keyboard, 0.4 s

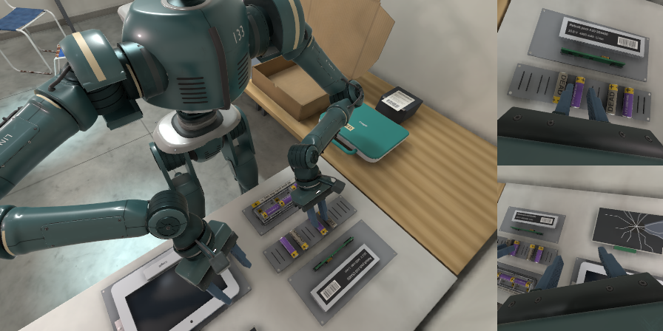R -23 541 118, 49 82 -29, -50 -1 -87, 66. L 208 670 308, 32 84 -44, -81 1 -58, 27. Base. Camera 722, 1 80 60, 100 -1 0

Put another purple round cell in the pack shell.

L> d4 f17 s3 e1
